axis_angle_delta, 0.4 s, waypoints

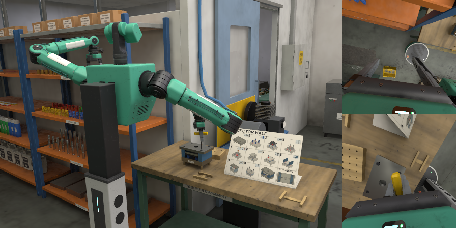R 491 -234 207, 3 -6 -100, -86 -51 1, 15. L 301 504 642, 0 0 -100, 0 -100 0, 110. Base. Camera -1069 -1122 773, 79 57 -22, 58 -82 -4

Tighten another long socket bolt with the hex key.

right position: 0.2 0.3 0.5; rotation: 0.00 0.00 1.00 46.2; gripper: 0.0
left position: 0.0 0.0 0.0; rotation: 0.99 0.13 -0.08 0.1
base: 0.0 0.0 0.0
